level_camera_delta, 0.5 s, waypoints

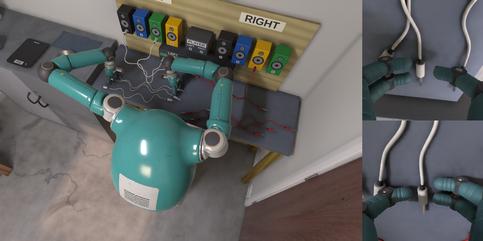R -11 1115 787, 19 98 -3, 19 -1 98, 27, tips 0 -23 129, 12 22 131, -12 21 131. L -410 1098 855, -18 98 8, -28 3 -96, 26, tips 0 22 130, 12 -21 130, -12 -21 131. Base. Camera 1978, 1 89 46, 100 -1 0

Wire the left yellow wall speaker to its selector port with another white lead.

R500502499499500500499t500500501i500499501m500500500 L494520496497495501501t500500499i500500500m500500500 B500500500
